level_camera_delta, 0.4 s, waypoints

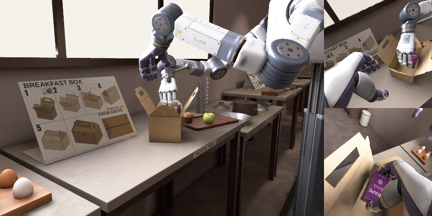R 58 206 1059, 17 98 -4, -12 -2 -99, 74, tips 15 1 125, 21 90 126, 4 90 125, -13 90 121, -27 90 109. L -4 57 862, 20 94 29, 67 8 -74, 59, tips 15 -10 125, 21 -84 126, 4 -84 125, -12 -85 122, -27 -87 109. Base. Camera 1138, 0 19 98, 100 0 0

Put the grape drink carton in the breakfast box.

R499572500500500500485t500511501i500495501m500497500r500498500l500500500 L500500500500500500501t500500500i500500500m500500500r500500500l500500500 B500500500
